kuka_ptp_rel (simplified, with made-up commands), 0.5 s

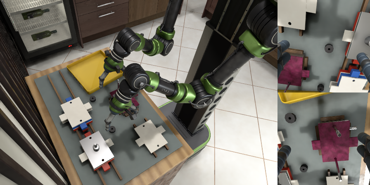R joints -18 5 126 -14 -93 -168, 493 -121 1013, 1 -5 -100, -100 0 -1, 115, tips 0 -67 145, 12 65 147, -12 66 147. L joints -19 17 110 -16 -90 -162, 569 84 1012, -2 2 -100, 100 8 -1, 115, tips 0 67 145, 12 -65 147, -12 -65 146. Torso joints 667. Base. Camera 784 467 1783, -37 -48 -80, -84 54 6

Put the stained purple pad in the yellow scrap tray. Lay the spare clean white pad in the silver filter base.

R: PTP_REL {A1 -1.33, A2 -1.37, A3 1.61, A4 -1.15, A5 -0.49, A6 0.38}
L: PTP_REL {A1 6.79, A2 -12.62, A3 15.51, A4 0.73, A5 -1.57, A6 -7.05}
L: GRIP(115.2)
